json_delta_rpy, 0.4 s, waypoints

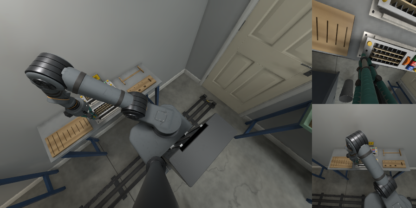R 466 328 68, -1 0 -100, 87 -49 -1, 13. Base. Camera -14 130 800, 32 -27 -91, -64 -77 0

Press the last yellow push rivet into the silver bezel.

{"arm": {"position": {"x": 0.0, "y": 0.0, "z": -3.5}, "rotation": {"roll": -0.1, "pitch": -0.7, "yaw": 0.8}, "grip": 0.00}, "base": {"forward": 0.2, "left": -0.1, "turn_left": 0.0}}
